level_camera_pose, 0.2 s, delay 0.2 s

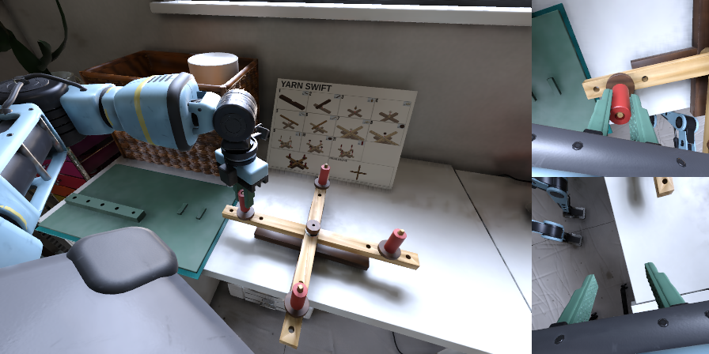R 414 327 88, -34 93 11, 31 0 95, 62. L -50 382 357, 0 100 0, 72 0 -70, 22. Base. Head 39 41. Camera 508, 0 66 75, 100 0 0
R604582272466593511531500595062 L488596339500600500572500430022 B500500500 E500500

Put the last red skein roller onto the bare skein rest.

L487598339501600500572500430000
